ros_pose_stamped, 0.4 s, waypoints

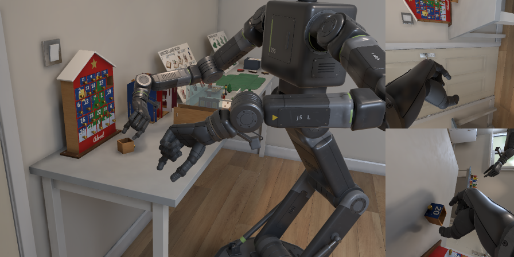R 545 -209 65, 64 29 -71, -41 91 0, 39, tips 15 9 124, 15 84 125, 6 44 74, -10 40 66, -21 39 59. L 518 375 200, 66 23 -71, -34 94 0, 28, tips 15 -17 124, 15 -76 125, 6 -44 74, -10 -40 66, -22 -39 59. Base. Camera 672 1113 587, -25 -90 -35, -96 26 3
right_pose: {position: {x: 0.5448, y: -0.2085, z: 0.0645}, orientation: {x: -0.194, y: 0.903, z: 0.082, w: 0.374}}
right_gripper: {position: 0.0393}
right_thumb: {thumb_x: 0.0153, thumb_y: 0.0094, thumb_z: 0.1244}
right_index: {index_x: 0.0152, index_y: 0.0837, index_z: 0.1254}
right_middle: {middle_x: 0.0061, middle_y: 0.0438, middle_z: 0.0742}
right_ring: {ring_x: -0.0098, ring_y: 0.0399, ring_z: 0.0659}
right_little: {little_x: -0.0210, little_y: 0.0394, little_z: 0.0594}
left_pose: {position: {x: 0.5182, y: 0.3750, z: 0.1999}, orientation: {x: -0.159, y: 0.911, z: 0.063, w: 0.375}}
left_gripper: {position: 0.0275}
left_thumb: {thumb_x: 0.0148, thumb_y: -0.0172, thumb_z: 0.1244}
left_index: {index_x: 0.0151, index_y: -0.0759, index_z: 0.1250}
left_middle: {middle_x: 0.0064, middle_y: -0.0435, middle_z: 0.0743}
left_ring: {ring_x: -0.0099, ring_y: -0.0405, ring_z: 0.0660}
left_little: {little_x: -0.0215, little_y: -0.0391, little_z: 0.0591}
base: {forward: 0.0000, left: 0.0000, turn_left: 0.000}

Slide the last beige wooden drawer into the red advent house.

right_pose: {position: {x: 0.5465, y: -0.2031, z: 0.0471}, orientation: {x: -0.194, y: 0.903, z: 0.082, w: 0.374}}
right_gripper: {position: 0.0320}
right_thumb: {thumb_x: 0.0153, thumb_y: 0.0144, thumb_z: 0.1244}
right_index: {index_x: 0.0152, index_y: 0.0776, index_z: 0.1254}
right_middle: {middle_x: 0.0061, middle_y: 0.0437, middle_z: 0.0737}
right_little: {little_x: -0.0216, little_y: 0.0394, little_z: 0.0596}
left_pose: {position: {x: 0.5185, y: 0.3751, z: 0.1997}, orientation: {x: -0.156, y: 0.911, z: 0.063, w: 0.376}}
left_gripper: {position: 0.0277}
left_thumb: {thumb_x: 0.0152, thumb_y: -0.0164, thumb_z: 0.1244}
left_index: {index_x: 0.0150, index_y: -0.0769, index_z: 0.1259}
left_middle: {middle_x: 0.0064, middle_y: -0.0435, middle_z: 0.0745}
left_ring: {ring_x: -0.0099, ring_y: -0.0404, ring_z: 0.0658}
left_little: {little_x: -0.0214, little_y: -0.0392, little_z: 0.0588}
